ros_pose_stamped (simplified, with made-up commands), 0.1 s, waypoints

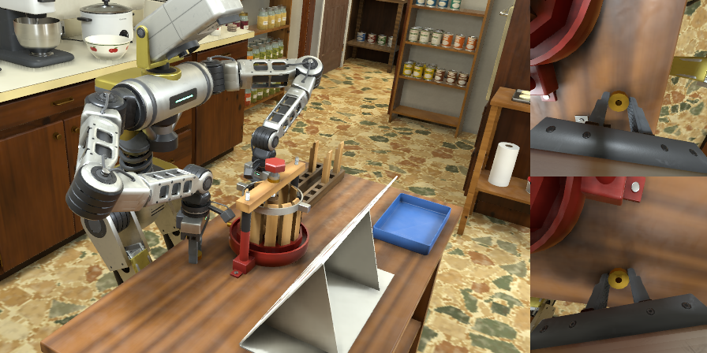R 274 -174 14, 0 0 -100, 37 -93 0, 33. L 285 147 16, 0 0 -100, -97 24 0, 33. Base. Camera 891 -1066 764, -40 81 -44, 88 47 7
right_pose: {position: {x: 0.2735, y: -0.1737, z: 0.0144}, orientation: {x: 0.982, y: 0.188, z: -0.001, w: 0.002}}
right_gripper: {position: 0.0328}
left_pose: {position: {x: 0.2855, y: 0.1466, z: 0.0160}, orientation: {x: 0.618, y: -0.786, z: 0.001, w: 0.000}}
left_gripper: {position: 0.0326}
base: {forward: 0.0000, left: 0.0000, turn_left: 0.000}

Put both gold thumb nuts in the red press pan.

right_pose: {position: {x: 0.2735, y: -0.1736, z: 0.0182}, orientation: {x: 0.982, y: 0.188, z: -0.002, w: 0.002}}
right_gripper: {position: 0.0402}
left_pose: {position: {x: 0.2855, y: 0.1466, z: 0.0205}, orientation: {x: 0.620, y: -0.784, z: 0.001, w: 0.001}}
left_gripper: {position: 0.0416}
base: {forward: 0.0000, left: 0.0001, turn_left: 0.000}
